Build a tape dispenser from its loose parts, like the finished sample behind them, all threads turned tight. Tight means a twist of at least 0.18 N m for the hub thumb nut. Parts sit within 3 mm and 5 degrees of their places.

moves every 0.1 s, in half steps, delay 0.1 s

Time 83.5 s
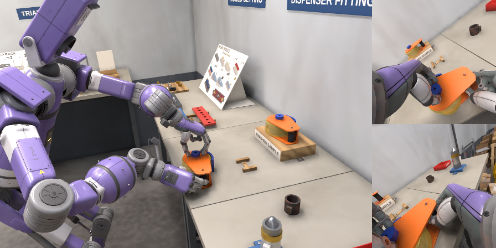C524 R500641446567555550559500419008t515530624i515562625m507545562r490543556e411605383 L497628469500600500403500476034t515478624i524429625m507429626r490460566e449595534

L500500500500502500500t500496500m500506500
L500500500500504500500t500501500i500505500m500505500
L500500500500510500500i500505500m500499500
L500500500500516500500i500505500m500499500e501494517
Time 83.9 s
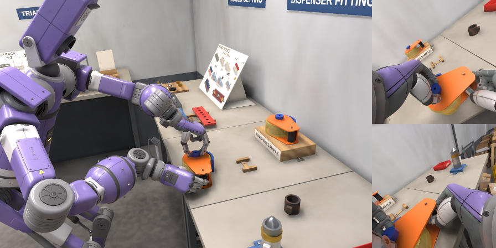C524 R500641446567555550559500419008t515530624i515562625m507545562r490543556e411605383 L496628469500600500402500478027t515476624i524434625m507435626r490460566e449595534

L500502500500540500500t500494499i499500499m500502499
L500502500500574500500t501489498i499503498m500506498r500500498
L499502502499598502500t501483496i498506497m499509497r500500497
L499500502499608502500t501482496i499509498m499509497e495486576
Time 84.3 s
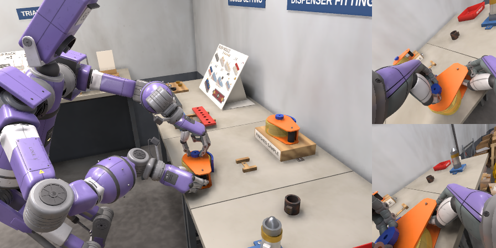C524 R500641446567555550559500419008t515530624i515562625m507545562r490543556e411605383 L496628469500600500401500516025t516475624i524435625m507435625r490460565e449594541

L499500502500608500500r500500497
L499500502500608500500t500483496i499510498r500500497
L501500502498606499500t499484496
L502500501498604501500i498510497r500500497
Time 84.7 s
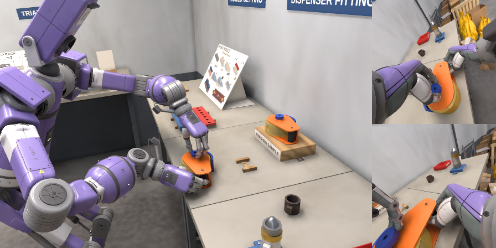C524 R500641447567555550559500420008t515530624i515561625m507545562r490543556e411605383 L496628469500600501439499580023t516474624i524435625m506436625r490460561e448591553

L502500501499604502500
L502500501500608500500r500499497
L500500500500602500500
L500500500500594500500
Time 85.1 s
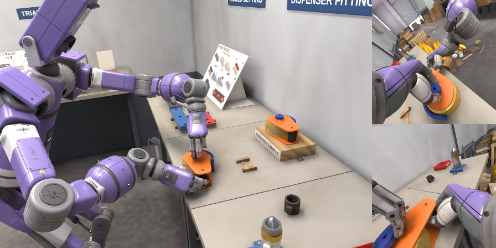C524 R500641447567555550559500419008t515530624i515561625m507545562r490543556e411605383 L497628469500600500509500600023t515474624i523435625m506436625r490459558e450589546

L500500500500586500500r500499499
L500500500500558500500
Lt500485496
Lt499489497i499507498m501506498r499499499
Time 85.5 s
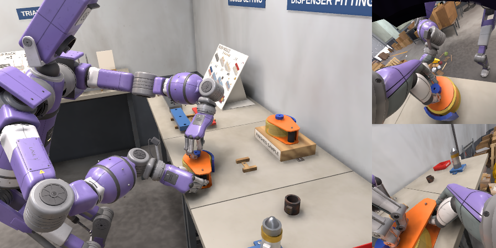C524 R500641446567555550559500419008t515530624i515561625m507545562r490543556e411605383 L496628469500600500556501583023t515474624i523435625m506436625r490458557e452581526

L501500502500500500500
hold
Li499506498
Lt500490498
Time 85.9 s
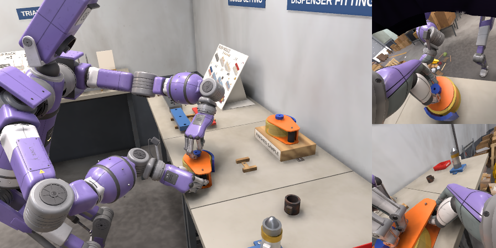C524 R500641447567555550559500419008t515530624i515561625m507545562r490543556e411605383 L497628469500600500556501583024t514475624i523435625m507436625r489457556e452581524

L499500502t500495499i500502499m500503499
Lt500501500i500499500m500499500
L499500502501494498500
L500500500501488498500t500502500i500498500m500498500
L500502500500464500500t500502500i500498500m500498500
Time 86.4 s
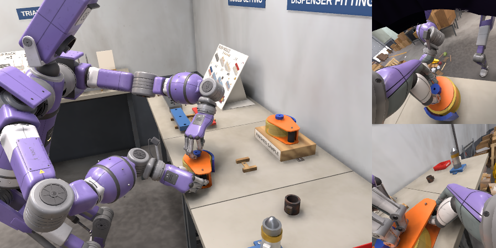C524 R500641447567555550559500419008t515530624i515561625m507545562r490543556e411605383 L497628469500600500555500583027t514476624i524434625m507434626r489457556e452581526

L500502500500434500500t500504500i500496500m500497500e496534591
L499500502500414500500t501502500m500496500r500500501
L498498501498402499500t501500500i500497500m500496500r500501504
L498500499498398499500r500501505
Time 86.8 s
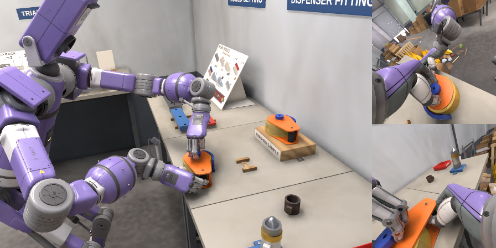C524 R500641446567555550559500419008t515530624i515561625m507545562r490543556e411605383 L497628469501600501517499598033t514479624i524430625m507431626r489457556e451587541

L499500498498396501500r501501505e482524553
L499498498498394501500r501501505
L499500498498394499500r500501505
L501500498500390500500r500501504
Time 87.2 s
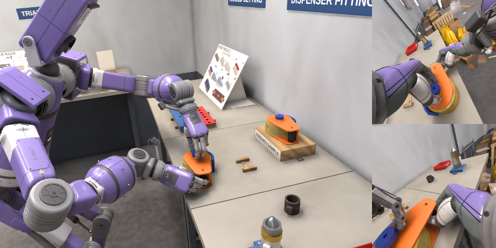C524 R500641446567555550559500419008t515530624i515561625m507545562r490543556e411605383 L496628469500600501448499585034t514478624i524429625m507428626r490459562e448592553

L501500498500388500500
L502500499500390500500
L500500500500390500500e509498419
L500500500500396500500
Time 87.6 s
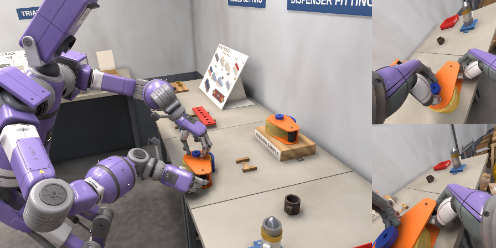C524 R500641446567555550559500419008t515530624i515561625m507545562r490543556e411605383 L496628469500600500403500524034t514478624i524429625m507428626r490460566e448595545

L500498500502434499500
hold
hold
hold
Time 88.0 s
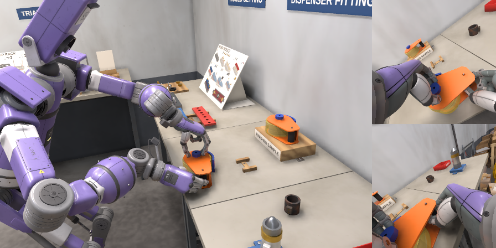C524 R500641446567555550559500419008t515530624i515561625m507545562r490543556e411605383 L496628469500600500403500476034t514478624i524429625m507428626r490460566e449594534

L500500500
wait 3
Lt501497500i500502500m500504499
Lt501495500i500504500m500506499
L499500498500502500500m500505500
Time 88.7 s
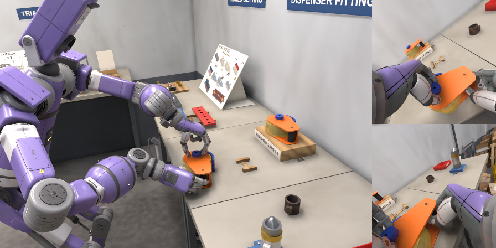C524 R500641446567555550559500419008t515530624i515561625m507545562r490543556e411605383 L496628469500600500403500477034t515477624i524429625m507429625r490460566e449594534

L499500498500506500500t500496500i500504500m500504500
L500500500500512500500t500501500i500502500m500499500
L500500500500526500500t500495499m500502499
L500500500500556500500t501489497i499504499m499505498r500500497
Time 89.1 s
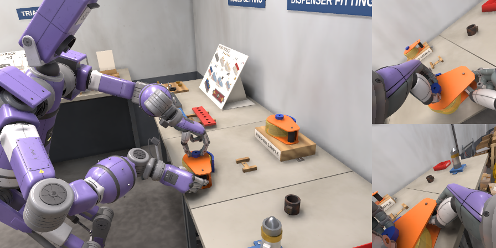C524 R500641446567555550559500419008t515530624i515562625m507545562r490543556e411605383 L496628469500600500402500481027t515474624i524432625m507433625r490460566e449594535

L500500500500588500500t501487497i499505499m499506498e499492575
L499500502499604502500i499506498r500500497
L499500502499608502500t500487497i499507498m500506498r500500497
L500500500498606501500t500486496i499508498m500507498
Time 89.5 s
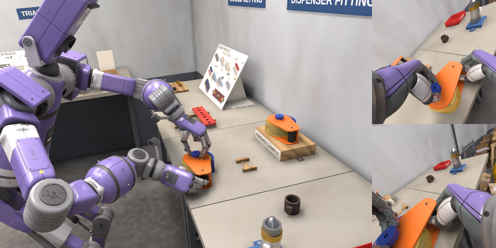C524 R500641446567555550559500419008t515530624i515562625m507545562r490543556e411605383 L496628469500600501406500534024t516472624i523432625m506434625r490460563e448593547

L500500500498608499500t500484496i499509498r500500497
L502500501498606499500r500499497
L502500501500606500500t500483495i499510497m500508497
L502500501500604500500r500499497
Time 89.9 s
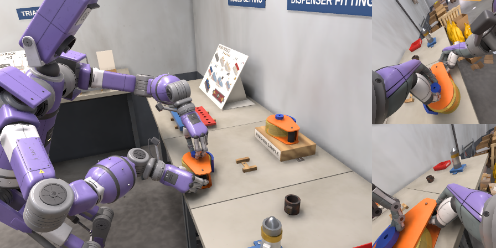C524 R500641447567555550559500419008t515530624i515562625m507545562r490543556e411605383 L496628469500600501455499589024t515472624i523433625m506434625r490459559e448591553

L500500500499606502500
L499500498498600499500
L499500498498592499500i499509498r500499499
L500498500500572500500
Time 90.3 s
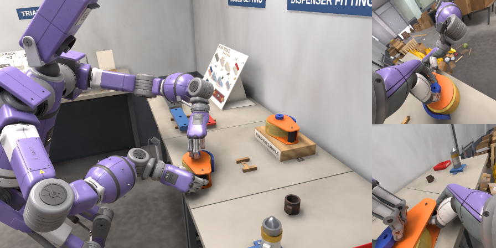C524 R500641447567555549559500419008t515530624i515562625m507545562r490543556e411605383 L496628469500600500526500597023t515472624i523433625m506434625r490458557e451587539

L500498500502542501500
hold
L499500502501502498500t500488496i499507498m500506498
Lt500489497
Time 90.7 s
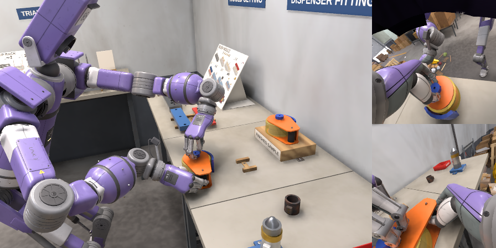C524 R500641446567555550559500419008t515530624i515562625m507545562r490543556e411605383 L496628469500600500557501582023t515472624i523433625m506434625r490457556e452581524

hold
Lm501505498
Lt500493498i500504499m500503499
Lt500499500i500501500m500501500
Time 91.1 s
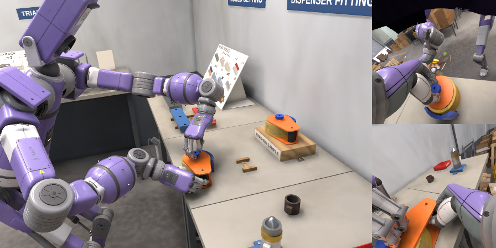C524 R500641446567555550559500419008t515530624i515562625m507545562r490543556e411605383 L496628469500600500557500582024t515473624i523433625m506434625r490457556e452581525

L500500500500496500500t500501500i500499500m499499500
L500500500500490500500t500501500i500498500m500498500
L502500501502474501500t500502500i500498500m500498500
L502500501502444501500t500502500i500497500m500497500e498526579
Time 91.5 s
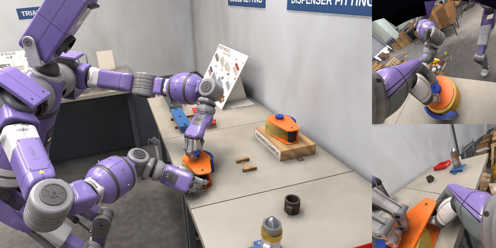C524 R500641446567555550559500419008t515530624i515562625m507545562r490543556e411605383 L496628469500600500554500584027t515474624i524432625m506433625r490457556e452582527

L500500500500418500500t500502500i500498500
L498500501498404499500t500502500m500498500r500502504
L498500499498396499500r500501505
L498500499498394499500m501499500r500500506e483522564
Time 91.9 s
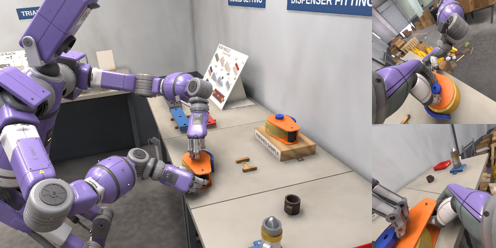C524 R500641447567555550559500420008t515530624i515562625m507545562r490543556e411605383 L497628469500600501506499600032t514477624i524429625m506430625r490458557e450588544

L498500499498396501500i500499500r500501506
L499500498498394501500e491520510
L501498498498390499500r500501503
L501498498500390500500
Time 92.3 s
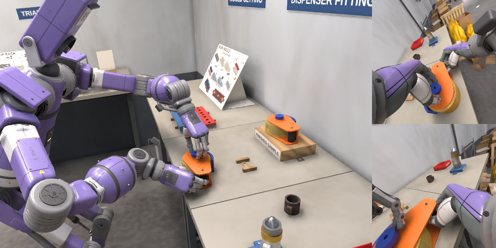C524 R500641447567555550559500419008t515530624i515562625m507545562r490543556e411605383 L496628469500600501436499577033t514477624i524429625m507429625r490460564e447592553

L501500498500388500500r500500501
R500500500 L501500498500388500500e512494422
L500500500502390501500
L499498502502424499500
